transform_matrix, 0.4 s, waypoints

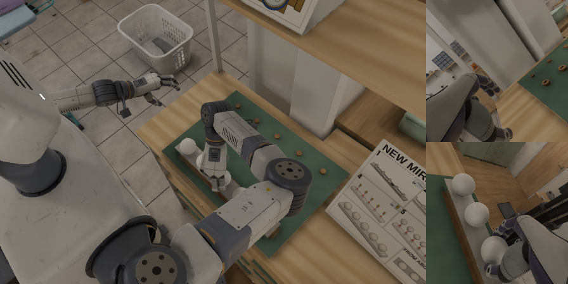R 371 6 81, 0 0 -100, -80 -61 0, 47, tips 15 16 124, 24 78 125, 6 78 125, -10 40 62, -21 39 56. L 438 353 136, 45 -11 -88, -86 20 -47, 71, tips 15 -4 124, 23 -90 125, 6 -90 125, -10 -40 66, -21 -39 60. Base. Camera 135 -373 1022, 27 45 -85, 74 -67 -12
right matrix: 0.606 -0.796 0.000 0.371 -0.796 -0.606 -0.004 0.006 0.003 0.003 -1.000 0.081; gripper: 0.047; thumb: 0.015 0.016 0.124; index: 0.024 0.078 0.125; middle: 0.006 0.078 0.125; ring: -0.010 0.040 0.062; little: -0.021 0.039 0.056
left matrix: -0.229 -0.861 0.454 0.438 -0.973 0.203 -0.105 0.353 -0.002 -0.466 -0.885 0.136; gripper: 0.071; thumb: 0.015 -0.004 0.124; index: 0.023 -0.090 0.125; middle: 0.006 -0.090 0.125; ring: -0.010 -0.040 0.066; little: -0.021 -0.039 0.060
base: 0.000 0.000 0.000

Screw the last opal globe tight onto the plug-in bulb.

right matrix: -0.076 -0.997 0.001 0.369 -0.997 0.076 0.003 0.006 -0.003 -0.001 -1.000 0.081; gripper: 0.032; thumb: 0.016 0.032 0.121; index: 0.023 0.069 0.123; middle: 0.006 0.070 0.123; ring: -0.010 0.040 0.058; little: -0.021 0.041 0.053
left matrix: -0.229 -0.861 0.454 0.437 -0.973 0.204 -0.105 0.353 -0.002 -0.466 -0.885 0.136; thumb: 0.015 -0.003 0.124
